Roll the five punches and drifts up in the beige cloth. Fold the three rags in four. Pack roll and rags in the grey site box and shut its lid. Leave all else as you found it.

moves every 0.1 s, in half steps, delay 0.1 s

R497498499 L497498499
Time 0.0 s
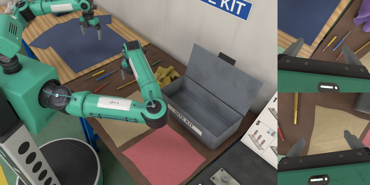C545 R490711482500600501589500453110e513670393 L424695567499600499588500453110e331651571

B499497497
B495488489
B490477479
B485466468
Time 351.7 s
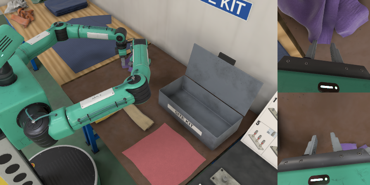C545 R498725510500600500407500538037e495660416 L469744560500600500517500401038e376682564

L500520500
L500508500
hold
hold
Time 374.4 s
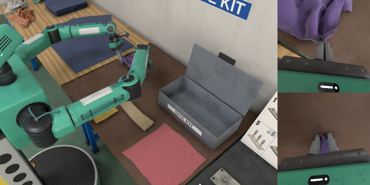C545 R502747528500600501428501431021e486678436 L466738563525591467463478410003e359691571

hold
R499500498498500501492
hold
R499502496
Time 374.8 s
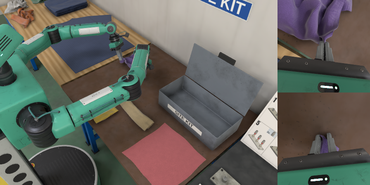C545 R502747528500600500428500431016e486678437 L466738563525591467463478410003e359691571

hold
R499502496500500500495
hold
R499502496500500500494
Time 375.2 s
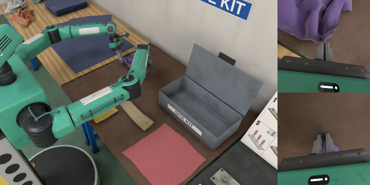C545 R502747528500600500428500431012e486678437 L466738563525591467463478410003e359691571

R499500496500500500494
hold
R499502496
hold
hold
hold
hold
hold
hold
hold
R499500496
hold
R499502496
hold
hold
hold
hold
hold
hold
hold
hold
R499500496
hold
R499502496
hold
hold
hold
hold
hold
hold
hold
hold
R499500496
hold
R499502496
hold
hold
hold
hold
hold
hold
hold
hold
R499500496
hold
R499502496
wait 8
R499500496
hold
hold
R496494495 L499492498502502499500
R496482495 L497484499504506499500
R495464493501502502500 L497474497506510498500
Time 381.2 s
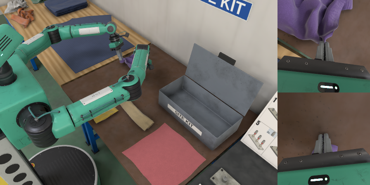C545 R502747528500600500428500431003e486678436 L466738563525591467463478410003e359691571

R494452491503504503500 L497464497508512499500
R492444490 L495456498510514498500
R491436488501504502500 L494452496510518498500e508472499
R489430489501506504500 L493448498510518498500e508466499
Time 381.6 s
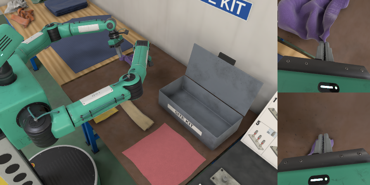C545 R501737527499600501427500432003e488673434 L466731563523593470454484413003e360687571

R489428489503504503500 L495446498511518500500
R489432487503504503500 L494446496509518501500
R489434487 L492446497508516499500
R488438485501502502500 L490450495508514499500
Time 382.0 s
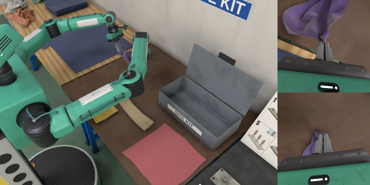C545 R498722525497600503424500435003e489666430 L465719563520595474442490419003e361680571

R486438486503502501500 L490448495506512500500
R485436484503502503500 L486444493504512500500
R484436482501504504500 L485440489506512500500
R482438481 L482442488506512500500e499470498
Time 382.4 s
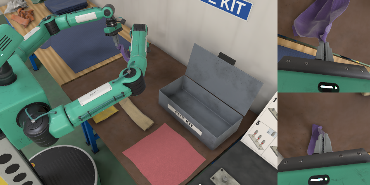C545 R495708522496600505423500436003e490659426 L462708563518596477434494425003e361674571

R480438482503502501500 L479442489504512500500e495468498
R479438480503502501500 L476442488504510500500
R479442478501502502500 L477444485504508500500
R479444478501500504500 L477446485504508500500
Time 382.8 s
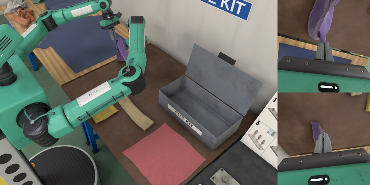C545 R491695519495600507422500438003e490653422 L458695561516596479428498431003e359668571

R479450478503500503500 L476452484503508501500
R476454477e500474483 L474452482503508501500
R473456474503500501500 L470456479503506501500
R469454469 L464456475503504501500
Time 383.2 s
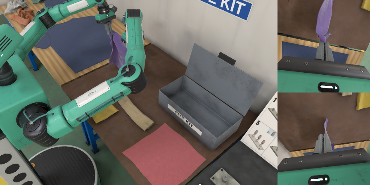C545 R486682514493599508422500438003e490645416 L452683557515597481423499436003e356661571

R466458468501500504500 L461458472503504501500
R467462470 L464462473503504501500
R472468472501500502500 L469468476503504501500
R479476478503500501500 L476476482
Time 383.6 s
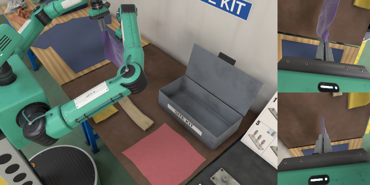C545 R478674507492599510422500438003e491642411 L444674552514598483422500438003e351658572

R485484484 L482484488
R493492492 L491490493
R497496497
hold
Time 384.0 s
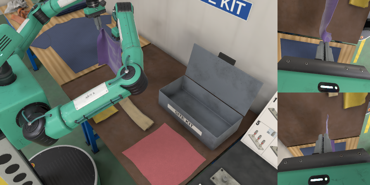C545 R476671505491599511422500438003e491641409 L441671550513598483421500438003e350658572

hold
hold
hold
L500498496502500499500e501494497
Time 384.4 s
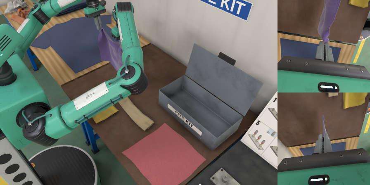C545 R476671505491599511422500438003e491641409 L441671550513598483421500438003e350658572

hold
L499498496
hold
hold
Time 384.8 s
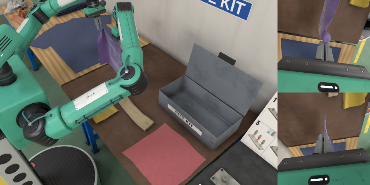C545 R476671505491599511422500438003e491641409 L441671550514598484421501438003e350657572

hold
hold
hold
hold
